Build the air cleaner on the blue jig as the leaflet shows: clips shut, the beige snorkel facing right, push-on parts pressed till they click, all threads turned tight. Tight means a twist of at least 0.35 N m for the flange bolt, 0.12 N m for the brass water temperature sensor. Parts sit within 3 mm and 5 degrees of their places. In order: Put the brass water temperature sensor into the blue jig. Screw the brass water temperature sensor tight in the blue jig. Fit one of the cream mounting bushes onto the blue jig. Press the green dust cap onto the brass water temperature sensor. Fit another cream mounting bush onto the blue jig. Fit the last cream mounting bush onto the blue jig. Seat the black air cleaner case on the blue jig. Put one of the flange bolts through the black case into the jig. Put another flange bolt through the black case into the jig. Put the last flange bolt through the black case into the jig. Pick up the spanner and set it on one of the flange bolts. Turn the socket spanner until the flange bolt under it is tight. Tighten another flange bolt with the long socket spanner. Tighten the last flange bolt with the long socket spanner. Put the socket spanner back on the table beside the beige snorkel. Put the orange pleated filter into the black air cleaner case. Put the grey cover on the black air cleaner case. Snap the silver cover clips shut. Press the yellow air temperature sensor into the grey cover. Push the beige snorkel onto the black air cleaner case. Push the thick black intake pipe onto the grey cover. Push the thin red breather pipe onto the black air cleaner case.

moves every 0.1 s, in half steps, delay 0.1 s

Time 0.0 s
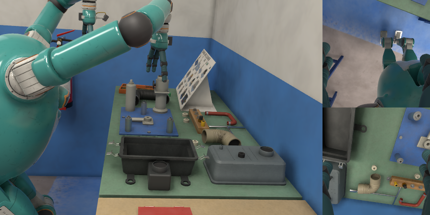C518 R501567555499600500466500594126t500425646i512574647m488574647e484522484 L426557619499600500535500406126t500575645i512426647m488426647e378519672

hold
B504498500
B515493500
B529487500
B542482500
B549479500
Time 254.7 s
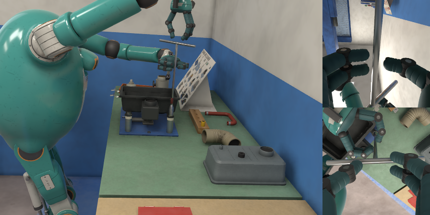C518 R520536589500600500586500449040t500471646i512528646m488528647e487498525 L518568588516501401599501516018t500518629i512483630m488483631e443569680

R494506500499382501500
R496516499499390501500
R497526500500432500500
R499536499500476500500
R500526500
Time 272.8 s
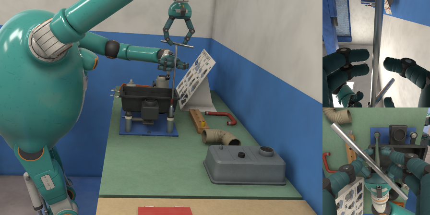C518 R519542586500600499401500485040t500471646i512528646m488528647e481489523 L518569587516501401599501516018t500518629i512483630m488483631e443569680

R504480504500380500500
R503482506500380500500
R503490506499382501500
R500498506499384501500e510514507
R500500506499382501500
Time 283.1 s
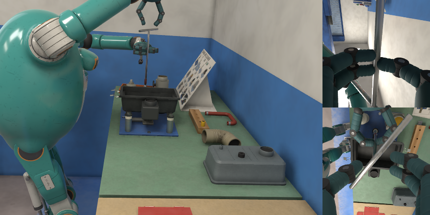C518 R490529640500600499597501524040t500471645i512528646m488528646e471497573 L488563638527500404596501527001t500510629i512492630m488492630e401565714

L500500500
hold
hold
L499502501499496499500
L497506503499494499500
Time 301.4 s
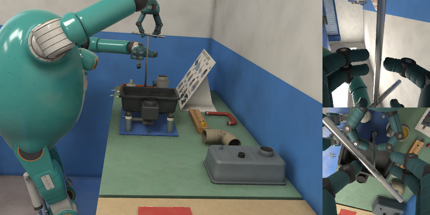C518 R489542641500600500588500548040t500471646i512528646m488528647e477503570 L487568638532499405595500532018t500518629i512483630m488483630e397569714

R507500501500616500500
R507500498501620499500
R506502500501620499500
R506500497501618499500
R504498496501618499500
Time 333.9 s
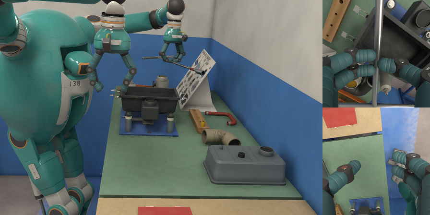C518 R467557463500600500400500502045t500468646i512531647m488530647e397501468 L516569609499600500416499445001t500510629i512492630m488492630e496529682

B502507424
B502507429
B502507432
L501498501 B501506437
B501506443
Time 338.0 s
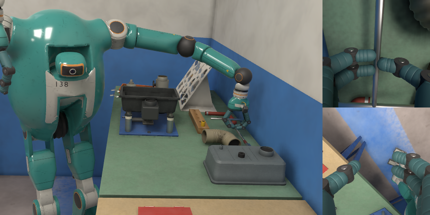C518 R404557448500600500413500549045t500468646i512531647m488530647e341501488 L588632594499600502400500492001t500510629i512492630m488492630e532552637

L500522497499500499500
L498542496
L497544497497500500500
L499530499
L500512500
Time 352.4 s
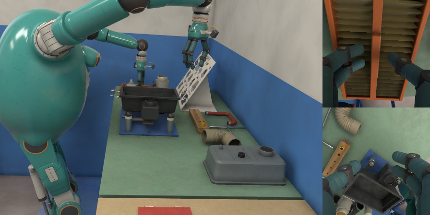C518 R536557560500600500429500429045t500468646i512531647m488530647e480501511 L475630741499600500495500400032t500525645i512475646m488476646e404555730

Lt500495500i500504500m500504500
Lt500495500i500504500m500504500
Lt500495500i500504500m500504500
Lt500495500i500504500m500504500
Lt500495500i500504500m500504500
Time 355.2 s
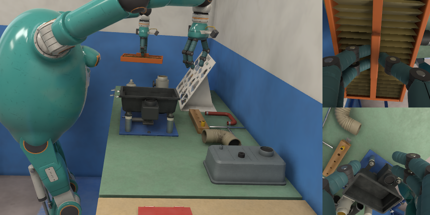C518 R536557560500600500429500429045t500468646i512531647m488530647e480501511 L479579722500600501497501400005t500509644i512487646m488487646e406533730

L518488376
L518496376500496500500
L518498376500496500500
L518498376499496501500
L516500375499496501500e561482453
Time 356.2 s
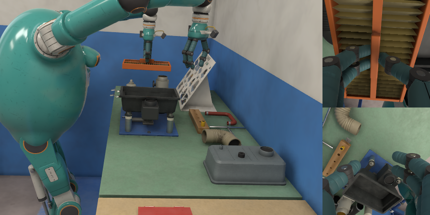C518 R536557560500600500429500429045t500468646i512531647m488530647e480501511 L487575658499600501504501400005t500509644i512487646m488487646e438528708

L516506378499496499500t500469480i500526486
L516516378499496499500
L515530388
L513548408500498500500
L508558433
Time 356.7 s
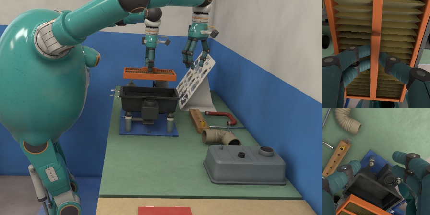C518 R536557560500600500429500429045t500468646i512531647m488530647e480501511 L493579622499600501508501400005t500509644i512487646m488487646e453529683

L505540466499498499500
hold
hold
L499498501
L499502499
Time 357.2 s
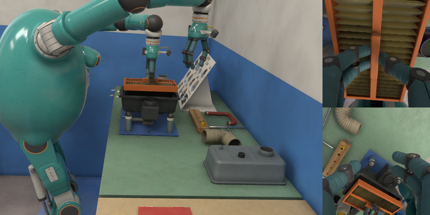C518 R536557560500600500429500429045t500468646i512531647m488530647e480501511 L494587613500600501509501400005t500509644i512487646m488487646e455533676

L500514500504502501500
L500526500507502501500
L500522500
hold
hold
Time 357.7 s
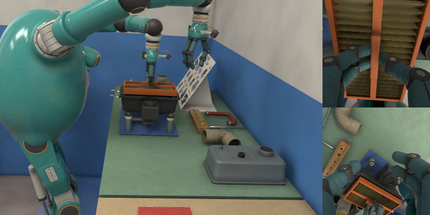C518 R536557560500600500429500429045t500468646i512531647m488530647e480501511 L494592613499600504508504400005t500509644i512487646m488487646e456535675

hold
hold
L500502500
L500504500
L500506500501500501500
L500506500
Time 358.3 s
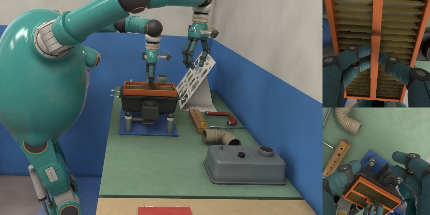C518 R536557560500600500429500429045t500468646i512531647m488530647e480501511 L494592613499600504508504400005t500509644i512487646m488487646e456535675

L500506500
L499506501
L499506501
L500506500
L500506500
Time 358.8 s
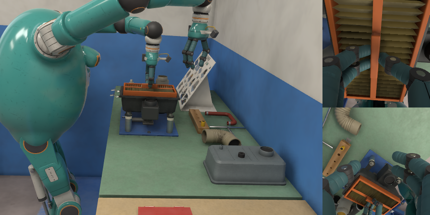C518 R536557560500600500429500429045t500468646i512531647m488530647e480501511 L494594613499600504508504400005t500509644i512487646m488487646e456536675

L500506500
L500504500
L500504500
L500506500
L500506500t500470481i500527485m500528485
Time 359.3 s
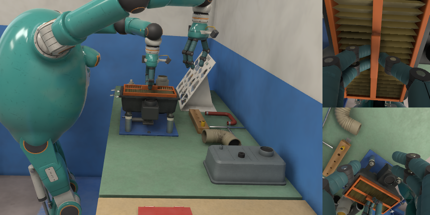C518 R536557560500600500429500429045t500468646i512531647m488530647e480501511 L494596613498600504508505400005t500509644i512487646m488487646e456537674

L500506500
L500506500
L500506500
L500504500
L500502500
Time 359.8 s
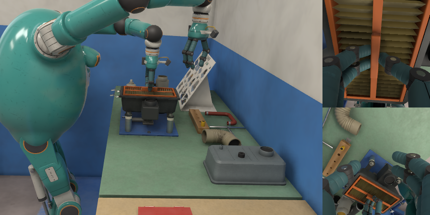C518 R536557560500600500429500429045t500468646i512531647m488530647e480501511 L494598613499600504508505400005t500509644i512487646m488487646e456538675

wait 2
L500502500t500484492i500514494m500515494
Lt500501500i500501500m500501500
Lt500502500i500499500m500499500
Lt500502500i500498500m500497500
Lt500503500i500497500m500497500
Lt500510500i500492500m500492500
Lt500514501i500491500m500492500
Lt500515501i500495500m500495500
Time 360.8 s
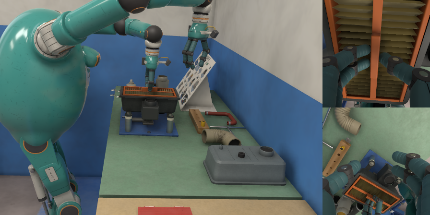C518 R536557560500600500429500429045t500468646i512531647m488530647e480501511 L494598613499600504508504400014t500513644i512482646m488482646e456538675

Lt500513501
Lt500510501
hold
Lt500505502
Lt500503502
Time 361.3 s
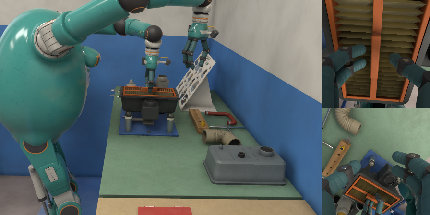C518 R536557560500600500429500429045t500468646i512531647m488530647e480501511 L494598613499600504508504400033t500528645i512477646m488477646e456538675

hold
Lt500502502
Lt500501502
hold
Lt500501501
Lt500501501
hold
Lt500500501
Lt500500501
L497486506t500499500
L493450519
L486428541t500499499
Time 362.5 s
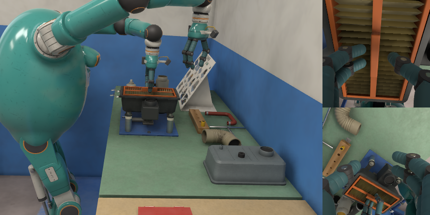C518 R536557560500600500429500429045t500468646i512531647m488530647e480501511 L493597613499600504508504400031t500526647i512477646m488477646e456538675

L471440574t500499499
L463456600
L461460609
L461460606
L461460603
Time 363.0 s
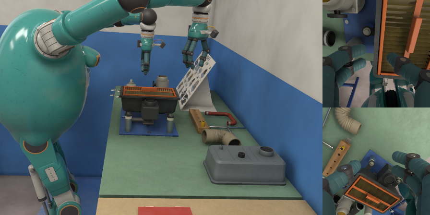C518 R536557560500600500429500429045t500468646i512531647m488530647e480501511 L487582631499600504508504400030t500524646i512477646m488477646e447530695

L461460603
L461460606
L462462604e423476567
L461460606e413460561
L462460604e411464554
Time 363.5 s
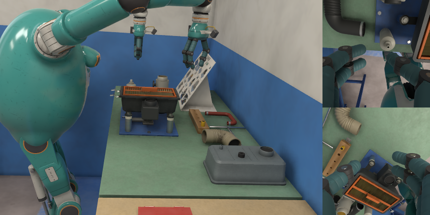C518 R536557560500600500429500429045t500468646i512531647m488530647e480501511 L475570663499600504508504400030t500524646i512477646m488477646e428524716

L462460604e414478545
L461462606e416488539
L462458604e419486531
L471470580
L486484539
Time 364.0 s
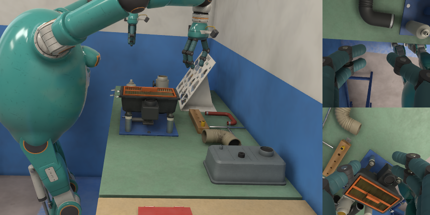C518 R536557560500600500429500429045t500468646i512531647m488530647e480501511 L464559691498600504508504400030t500524646i512477646m488477646e404518728

hold
hold
hold
hold
hold
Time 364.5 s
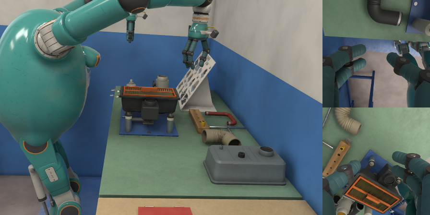C518 R536557560500600500429500429045t500468646i512531647m488530647e480501511 L463557696498600504508504400030t500524646i512477646m488477646e401517729

B500497502
B500492506
B499486511
B499481515
B499476519
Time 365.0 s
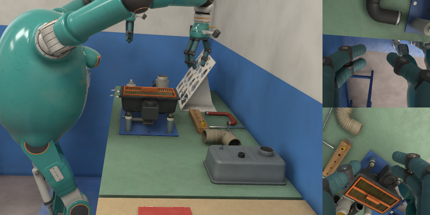C518 R538557560500600500431500427045t500468646i512531647m488530647e482501509 L462557694498600504510504401030t500524646i512477646m488477646e400517726

B499472523
B499469525
B500466527
B500465528
B499464529
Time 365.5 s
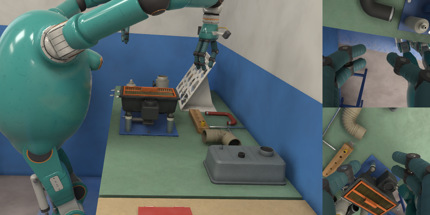C518 R546557557500600500438500422045t500468646i512531647m488530647e495501503 L458557684498600504520504402030t500524646i512477646m488477646e393517712

B499464529
B499466527
B499468526
B499471524
B499474522
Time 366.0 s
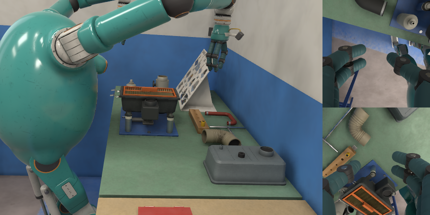C518 R555557556500600500446500416045t500468646i512531647m488530647e510501497 L455557674497600504529504404030t500524646i512477646m488477646e388517694

B499478518
B500483513
B500488509
hold
hold
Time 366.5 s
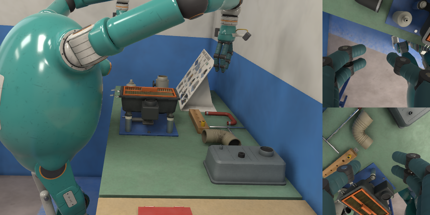C518 R561557556500600500451500413045t500468646i512531647m488530647e520501494 L454557667497600504535505406030t500524646i512477646m488477646e385517683

hold
hold
hold
R507506493500504500500t500499500m500501500
R529528469500520500500t500491500i500509500m500509500
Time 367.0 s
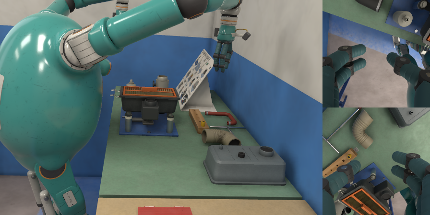C518 R560557556500600500451500413045t500468646i512531647m488530647e520501494 L453557668497600504535504406030t500524646i512477646m488477646e385517683

R552552445500538500500t500488500i500512500m500512500
R564566429501546501500m500511500
R567566426501548501500
R567566429501548499500
R566566430500548497500
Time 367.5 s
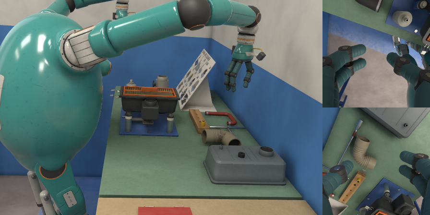C518 R575572540499600500423500437068t500457646i512542647m488542647e522508488 L454557667497600504535504406030t500524646i512477646m488477646e385517683

R564566429500546500500e511530500
R566566430500546500500
R566566430500546500500
R564566432500544500500
R552570445499536499500
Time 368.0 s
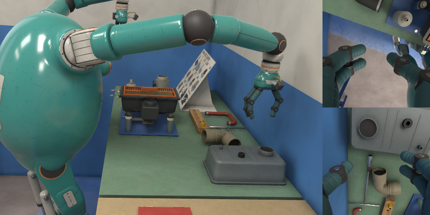C518 R593590520499600501403499476069t500456646i512542647m488543647e526518489 L453557668497600504535504406030t500524646i512477646m488477646e385517683

R536570462500526497500
R518544481500514497500
hold
hold
hold
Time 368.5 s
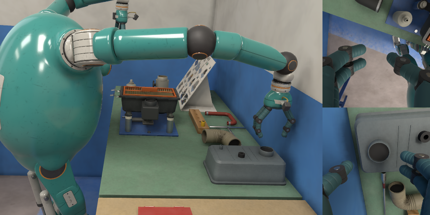C518 R599601513500600500400500492069t500456646i512542647m488543647e529528493 L453557667497600504535504406030t500524646i512477646m488477646e385517683

R497530503
R495558506
R496564504
R499550504
R499538501
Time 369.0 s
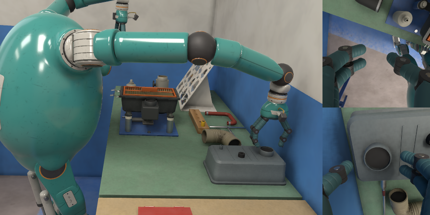C518 R599612514500600500400500492069t500456646i512542647m488543647e530532493 L454557668497600504535504406030t500524646i512477646m488477646e385518683

R500528500500500500500
R500516500
R500504500
hold
hold
Rt500504500i500496500m500496500
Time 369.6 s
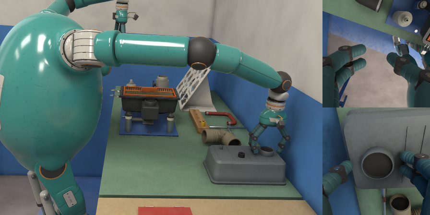C518 R598617514500600500400500492069t500456646i512542647m488543647e530536494 L453557668497600504535504406030t500524646i512477646m488477646e385517683

Rt500505500i500495500m500495500
Rt500505500i500495500m500495500
Rt500505500i500495500m500495500
Rt500505500i500495500m500495500
Rt500505500i500495500m500495500
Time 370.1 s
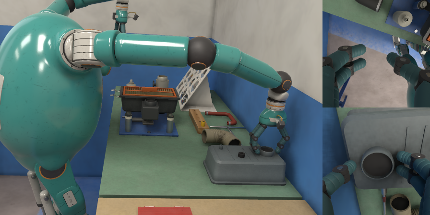C518 R598617514500600500400500492057t500462646i512537647m488537647e530536494 L453557668497600504535504406030t500524646i512477646m488477646e385517683

Rt500505500i500495500m500495500
Rt500505500i500495500m500495500
Rt500505500i500495500m500495500
Rt500505500i500495500m500495500
Rt500501500i500499500m500499500
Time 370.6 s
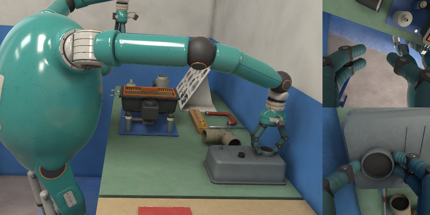C518 R598617514500600500400500492044t500469646i512530647m488531647e530536494 L453557668497600504535504406030t500524646i512477646m488477646e385517683

Rt500516495i500489497m500488497
Rt500530488i500477493m500477493
Rt500539480i500469488m500469488
Rt500538481
Rt500538481i500468488m500468488
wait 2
R497456503
R493412507
R485388516e487428485
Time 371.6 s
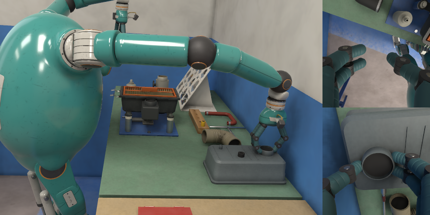C518 R598616514500600500400500492039t500473645i512529646m488529646e530534494 L453557668497600504535504406030t500524646i512477646m488477646e385518683

R475388523
R475382529
R477386528
R475386529
R471390531500500503500
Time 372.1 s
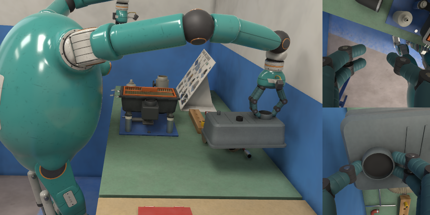C518 R594586520501600500400501492039t500473644i512529646m488529646e525516490 L453557668497600504535504406030t500524646i512477646m488477646e385517683

R459402544
R447422560
R434454576
R428480586e489470512
R423492590e492474517
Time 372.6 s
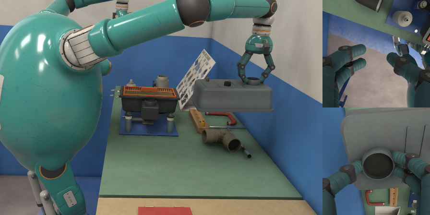C518 R581561534501600500400501492039t500473644i512529646m488529646e521505490 L453557668497600504535504406030t500524646i512477646m488477646e385517683

R421494593e492476523
R419498592
R422494589
R421500590
R421500590
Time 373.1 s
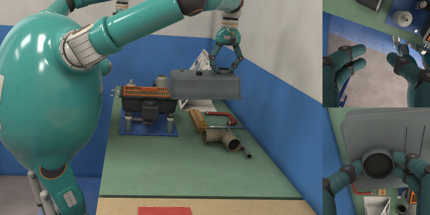C518 R562559557501600500400501492039t500473644i512529646m488529646e519499497 L453557668497600504535504406030t500524646i512477646m488477646e385517683

R422498591t500536483
R422498589e491480563
R421500590e487480570
R422502589e485486571
R422500591e482490577
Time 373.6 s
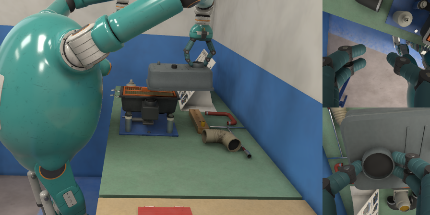C518 R539560584500600500400500492039t500473644i512529646m488529646e518494513 L453557668497600504535504406030t500524646i512477646m488477646e385518683

R422506589e481496578
R423516587e480502580
R427528583e478508578
R444546565e485518566
R460554548e492522547
